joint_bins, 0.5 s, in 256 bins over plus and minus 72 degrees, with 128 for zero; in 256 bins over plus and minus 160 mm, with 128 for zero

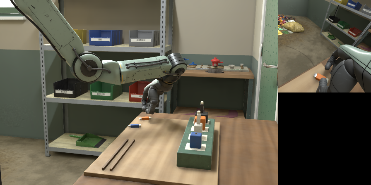R joints -30 29 67 39 -103 -73, 454 368 841, -24 -11 -97, -41 91 0, 15, tips 22 32 128, 23 80 131, 8 52 89, -14 49 80. Torso joints 684. Base. Camera 641 -974 1201, -16 97 -20, 99 16 1

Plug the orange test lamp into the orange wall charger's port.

128 128 120 127 134 122 35 128 128 128 128 128 128 128 128 128 128 128 128 128 128 128 128
